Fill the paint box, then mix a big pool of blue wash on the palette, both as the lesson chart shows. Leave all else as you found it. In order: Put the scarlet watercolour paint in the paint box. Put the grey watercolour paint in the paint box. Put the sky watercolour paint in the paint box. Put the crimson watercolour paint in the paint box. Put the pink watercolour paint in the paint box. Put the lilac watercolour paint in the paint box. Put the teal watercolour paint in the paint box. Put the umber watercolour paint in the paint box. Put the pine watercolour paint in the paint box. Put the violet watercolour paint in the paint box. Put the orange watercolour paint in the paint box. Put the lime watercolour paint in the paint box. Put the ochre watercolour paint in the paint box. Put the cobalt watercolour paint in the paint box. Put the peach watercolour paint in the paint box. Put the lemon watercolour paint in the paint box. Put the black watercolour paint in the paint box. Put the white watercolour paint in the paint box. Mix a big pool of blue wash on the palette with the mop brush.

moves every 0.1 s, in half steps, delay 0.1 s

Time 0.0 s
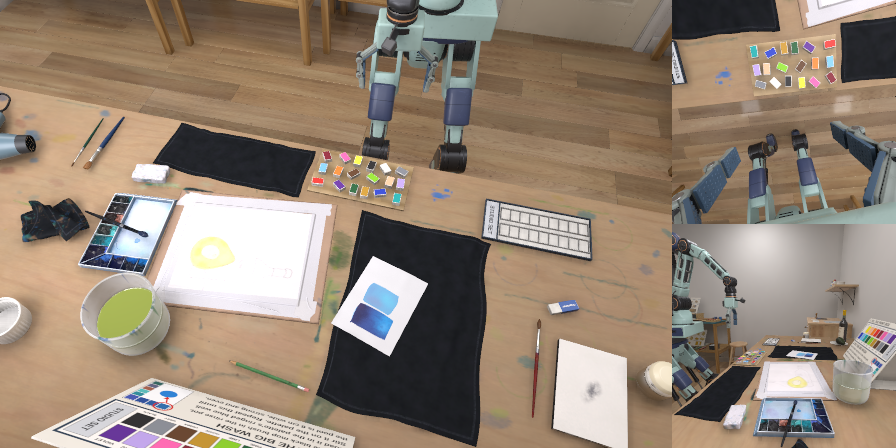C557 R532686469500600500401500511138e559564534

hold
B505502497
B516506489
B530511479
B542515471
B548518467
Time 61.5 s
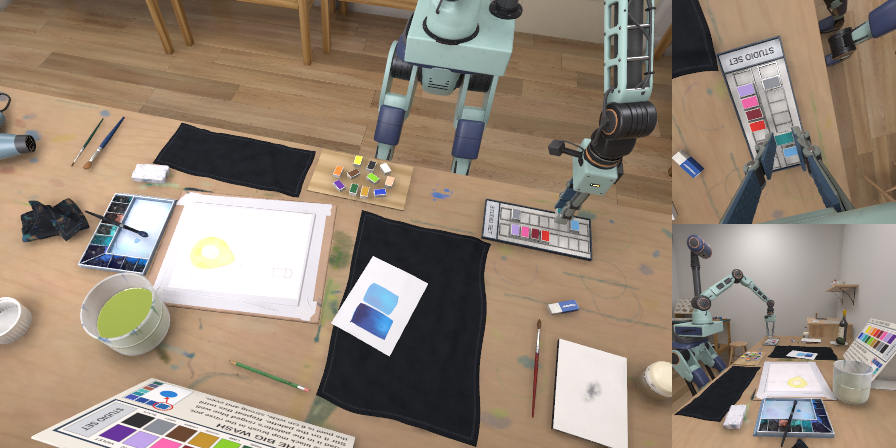C557 R629719400499600500525500597029e618596469

R505518497
R500506500
hold
hold
R500504500
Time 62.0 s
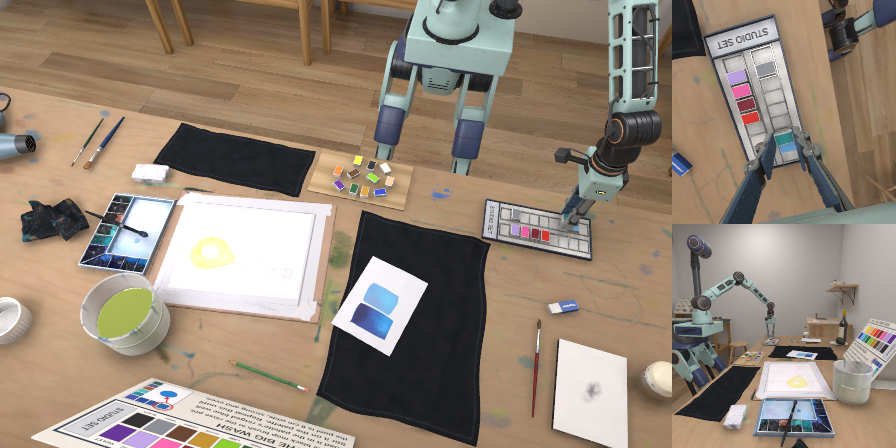C557 R632723400500600500526500597029e620599468

R503510501
R503512501
R500514500
R498512501
R500510500
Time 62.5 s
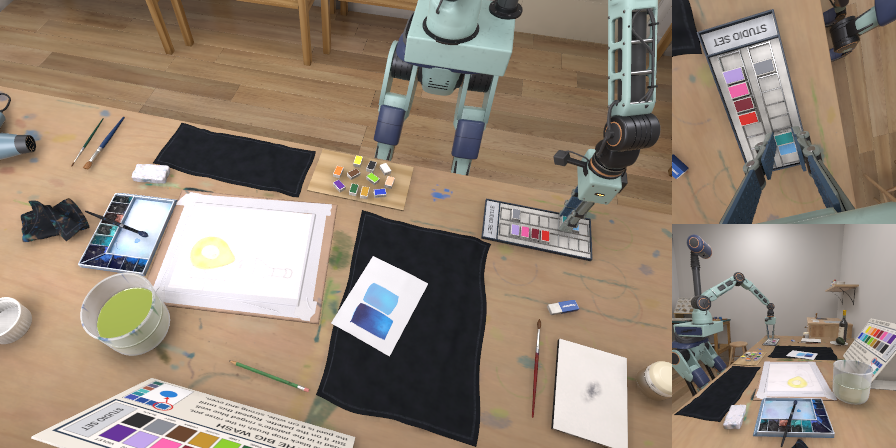C557 R632725400500600500525500597029e620601467

hold
R500504500
hold
hold
R500502500500500500510
R500502500500500500506
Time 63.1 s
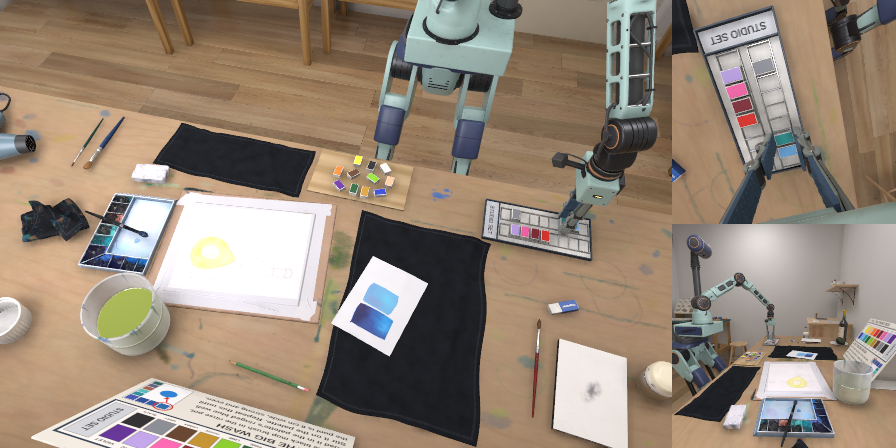C557 R632727400500600500525500597029e620601467

hold
hold
R500490500
R498474501
R482458505500502500500
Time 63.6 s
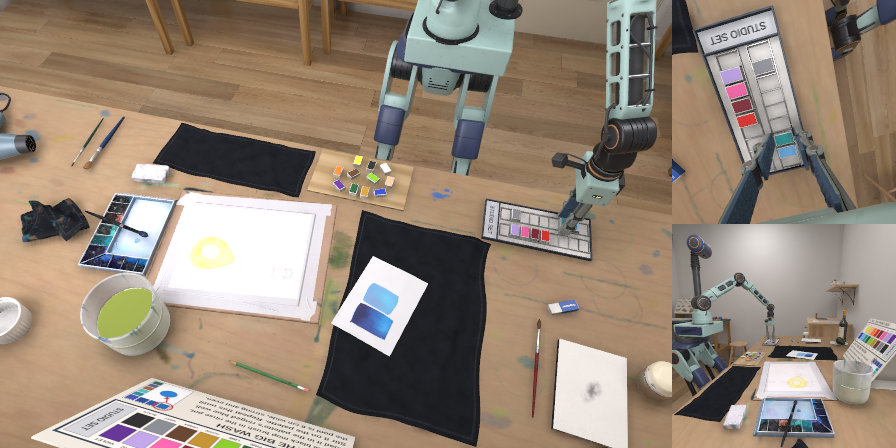C557 R632726400500600500525500597035e620601467

R457450513500508500500
R431458524500512500500
R408480531500516500500
R398496533501518502500
R396502534503518501500
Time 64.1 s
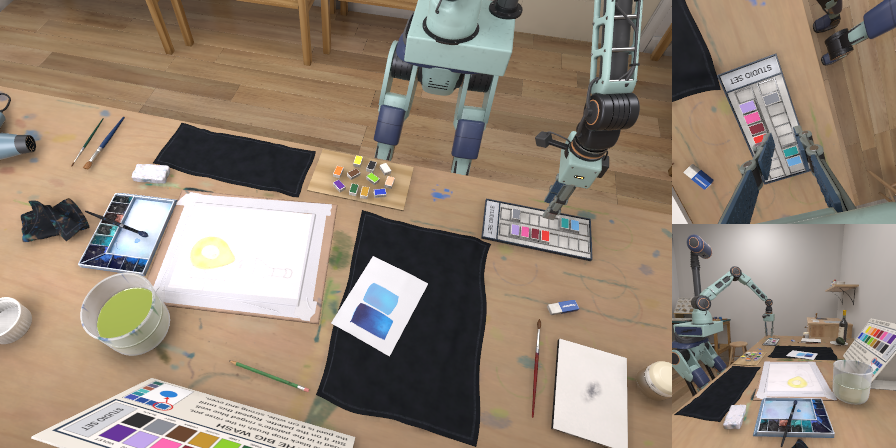C557 R618716404500600499534501594035e613590472

R398500533503516501503
R394500534501516502500
R395500535500518500500
R397500536500518500500
R396500534501518502500
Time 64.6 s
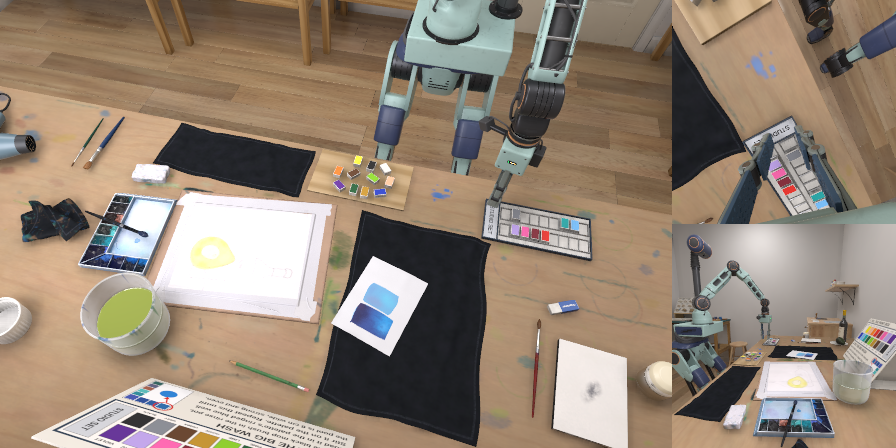C557 R589717414500600499549500587038e600582473

R398500533501516502500
R395500533501516502500
R396500534503518501500
R396500534502518499500
R398500533500518500500
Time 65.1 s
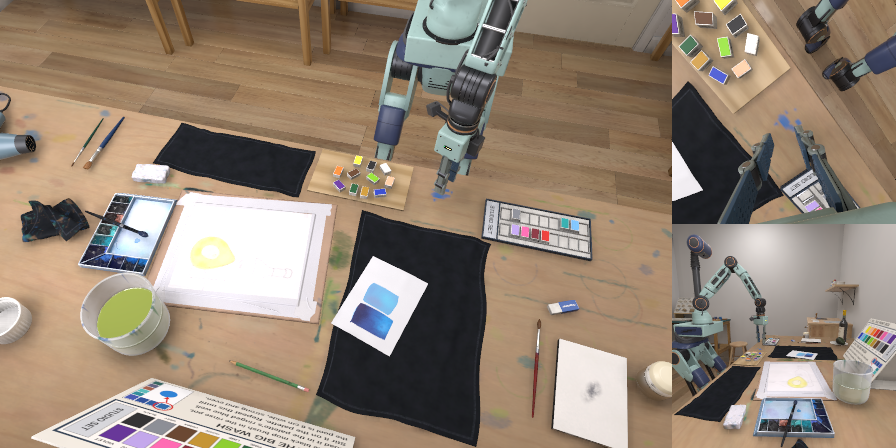C557 R560717423500600500563500578038e587579473

R396500534501518502500
R396500534501518502500
R395500533501518502500
R395500535500518500500
R401502534500516500500
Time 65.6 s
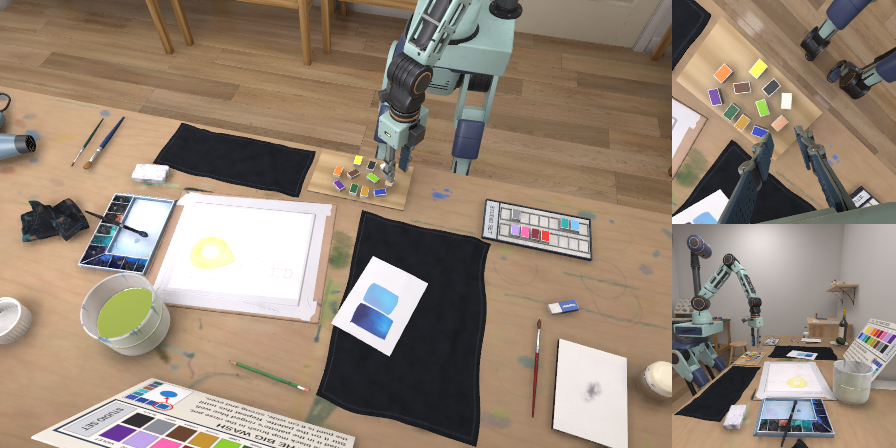C557 R531716433500600500575500566038e572579471

R408506531501516502500
R429514523501514502500
R457524513
R481522507
R494510501
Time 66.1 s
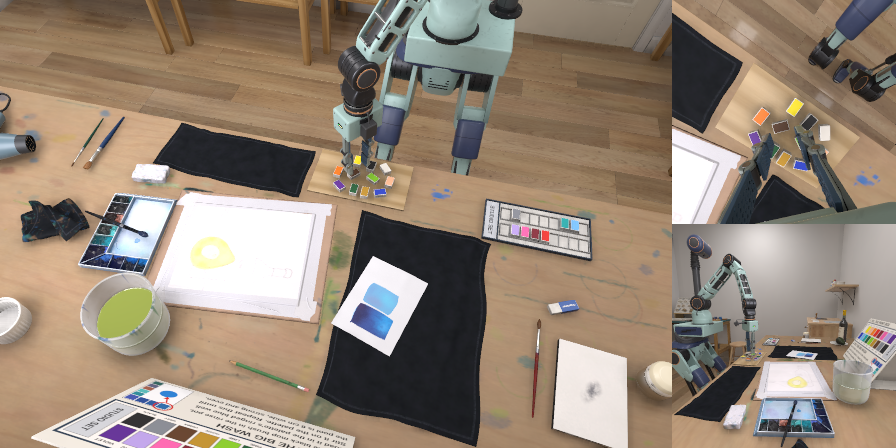C557 R510720440501600500583499556038e560584468

hold
hold
hold
R498510501
R498518501
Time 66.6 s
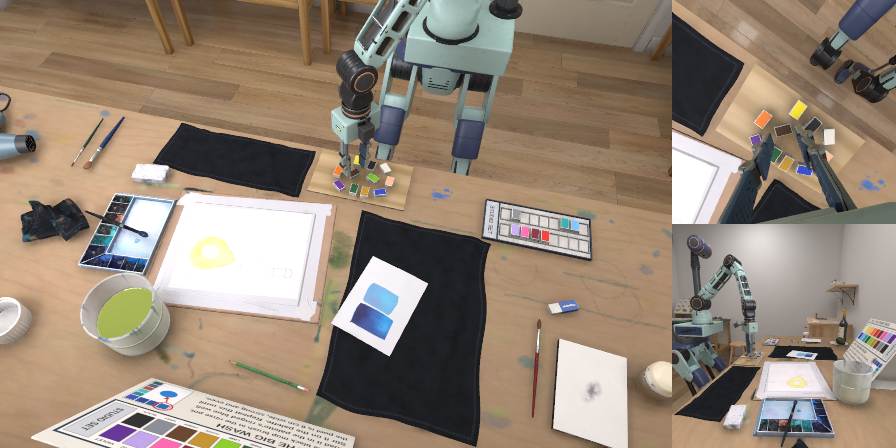C557 R509721440500600500583500556038e559584467

R498522501500502500500
R500520500
R500516500
R499510498
R500506500
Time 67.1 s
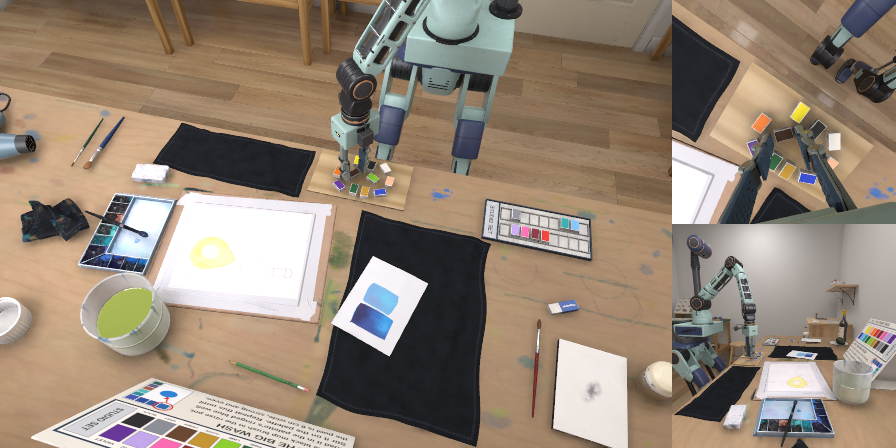C557 R508726440500600501583500555038e557587465

R500502500
hold
R500500500500500500481
hold
hold
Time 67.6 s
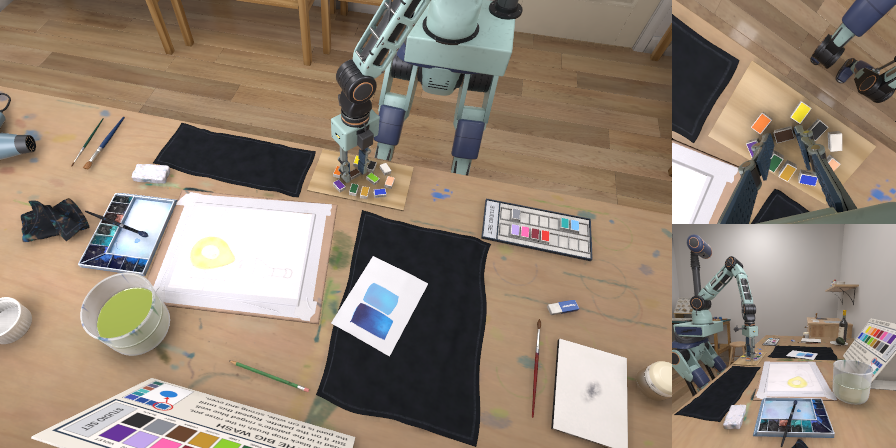C557 R508727440500600500583500555036e556588465

hold
R500498500
R500484500
R504468498
R525454492500496500500
